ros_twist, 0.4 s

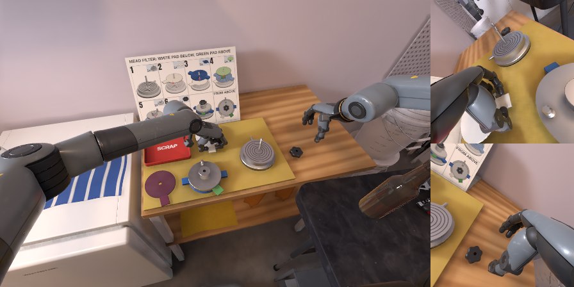R 568 -376 137, 0 0 -100, 100 0 0, 64, tips 17 7 124, 27 87 125, 6 87 125, -13 40 66. L 605 -38 26, 0 1 -100, -28 96 1, 13, tips 17 -24 107, 25 -63 108, 6 -43 74, -13 -40 65. Base. Head -5 50. Camera 127 -7 627, 64 -6 -77, -9 -100 0

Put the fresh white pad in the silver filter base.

right_twist: {linear: {x: 0.000, y: 0.000, z: 0.000}, angular: {x: 0.00, y: 0.00, z: 0.00}}
right_gripper: {position: 0.064}
right_thumb: {thumb_x: 0.000, thumb_y: 0.000, thumb_z: 0.000}
right_index: {index_x: 0.000, index_y: 0.000, index_z: 0.000}
right_middle: {middle_x: 0.000, middle_y: 0.000, middle_z: 0.000}
right_ring: {ring_x: 0.000, ring_y: 0.000, ring_z: 0.000}
left_twist: {linear: {x: 0.001, y: -0.001, z: 0.025}, angular: {x: 0.00, y: 0.00, z: 0.00}}
left_gripper: {position: 0.000}
left_thumb: {thumb_x: -0.002, thumb_y: -0.017, thumb_z: -0.002}
left_index: {index_x: -0.003, index_y: 0.016, index_z: -0.003}
left_middle: {middle_x: 0.000, middle_y: 0.000, middle_z: -0.006}
left_ring: {ring_x: 0.000, ring_y: 0.000, ring_z: -0.006}
cmd_vel: {linear: {x: 0.000, y: 0.000}, angular: {z: 0.000}}
head: {pan: 0.00, tilt: 0.00}
